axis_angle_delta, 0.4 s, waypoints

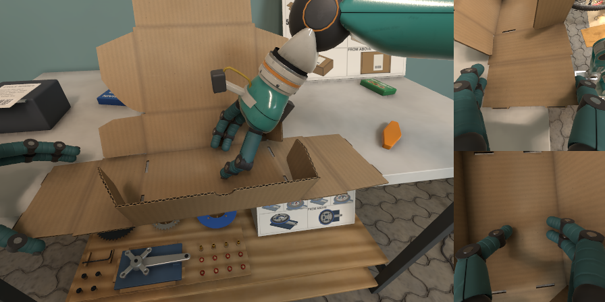R 477 -48 803, 8 47 -88, 100 -1 9, 50, tips 0 -34 145, 12 33 146, -12 34 146. L 438 213 795, 14 -77 -63, -97 1 -23, 126, tips 0 76 145, 12 -74 146, -12 -74 147. Base. Head -8 39. Camera 193 -12 1045, 77 -11 -63, -14 -99 0

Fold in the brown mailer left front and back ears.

right position: -0.1 -0.1 -0.7; rotation: -0.76 -0.63 0.18 0.5; gripper: 5.5; thumb: 0.0 -0.5 0.2; index: 0.0 0.0 0.0; middle: 0.0 0.0 0.0
left position: 0.3 -0.1 2.6; rotation: -0.43 0.90 -0.04 4.9; thumb: 0.0 1.5 -0.8; index: 0.0 -1.5 -0.9; middle: 0.0 -1.4 -0.9
